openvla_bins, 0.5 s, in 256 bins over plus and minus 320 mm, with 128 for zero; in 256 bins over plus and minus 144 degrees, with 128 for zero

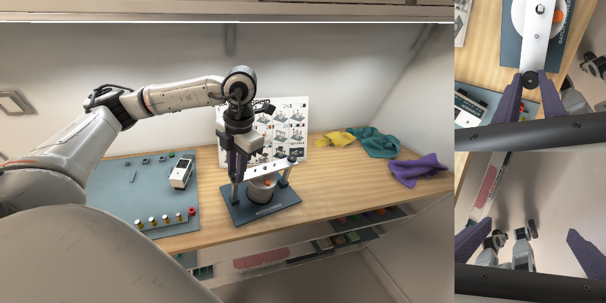R 393 175 155, 0 77 64, 53 55 -65, 128. L 26 69 461, 0 76 65, 60 52 -61, 27. Base. Head 33 40. Camera 1363, 0 -77 -64

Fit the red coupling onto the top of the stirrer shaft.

128 128 128 128 128 128 255 124 129 126 128 128 128 90 128 128 128 128 128
